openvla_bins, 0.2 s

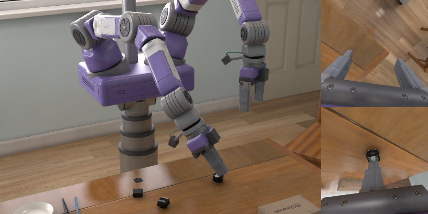R 168 174 1358, 55 83 10, 35 -34 87, 0. L 289 -15 1555, 2 93 36, 57 -31 76, 94. Camera 691, -2 -93 -36

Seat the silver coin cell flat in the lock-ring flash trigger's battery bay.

131 122 125 128 128 128 52 128 128 128 128 128 128 255
